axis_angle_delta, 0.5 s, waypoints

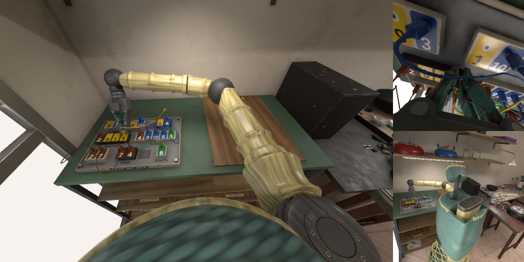R 689 125 62, -48 15 -86, -30 -95 0, 11. Base. Head -22 46. Camera 125 -31 525, 64 -26 -72, -38 -93 0

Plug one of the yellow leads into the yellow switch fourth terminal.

position: 0.0 0.0 0.0; gripper: 2.5
base: 0.0 0.0 0.0
head: 0.2 0.0
